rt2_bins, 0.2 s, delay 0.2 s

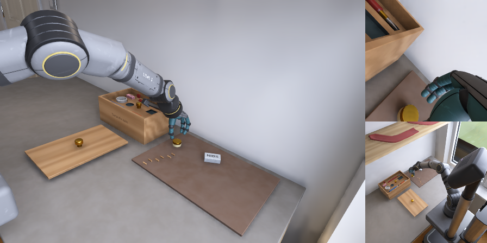R 671 -67 57, 0 0 -100, 100 1 0, 44, tips 13 11 104, 18 68 106, 3 68 105. Base. Camera 126 -512 472, 70 55 -46, 65 -76 9

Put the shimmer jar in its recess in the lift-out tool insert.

0 128 128 119 128 128 128 116 128 128 128 128 128 128 128 128 128 128 128 128
